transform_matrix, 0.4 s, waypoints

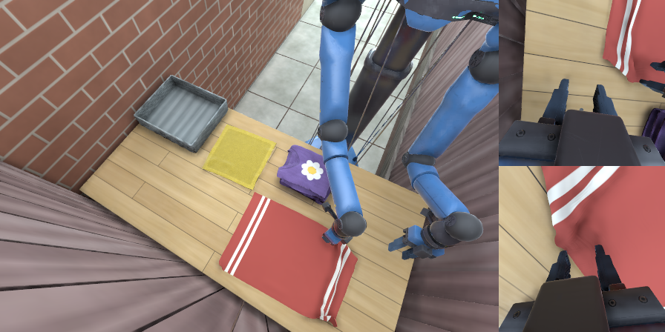R 573 101 39, 0 0 -100, 93 -37 0, 40. L 533 300 132, 31 -14 -94, -2 -99 14, 40. Base. Camera 828 -82 977, -34 -23 -91, -50 86 -3
right matrix: 0.368 0.930 0.005 0.573 0.930 -0.368 -0.001 0.101 0.001 0.005 -1.000 0.039; gripper: 0.040
left matrix: 0.951 -0.018 0.310 0.533 0.026 -0.990 -0.136 0.300 0.310 0.138 -0.941 0.132; gripper: 0.040
base: 0.000 0.000 0.000

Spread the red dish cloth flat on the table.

right matrix: 0.755 0.656 0.004 0.566 0.656 -0.755 -0.004 0.111 0.001 0.005 -1.000 0.039
left matrix: 0.951 -0.017 0.310 0.533 0.026 -0.990 -0.136 0.300 0.309 0.137 -0.941 0.132
